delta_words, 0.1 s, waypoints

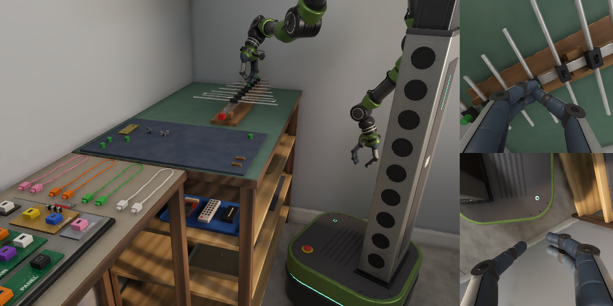R 599 706 1415, -9 99 8, -76 -12 64, 30, tips 0 -24 146, 12 23 147, -12 23 147. L 85 370 1570, 0 100 1, -77 1 -64, 0, tips 0 2 143, 12 -5 147, -12 -7 147. Base. Camera 1260, 0 42 91, 100 0 0

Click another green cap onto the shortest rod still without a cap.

R left 1 tipaway 0 close 1t500500501 L right 2 up 2 away 1 tipnear 1t500494499i500509496m500507497 B500500500
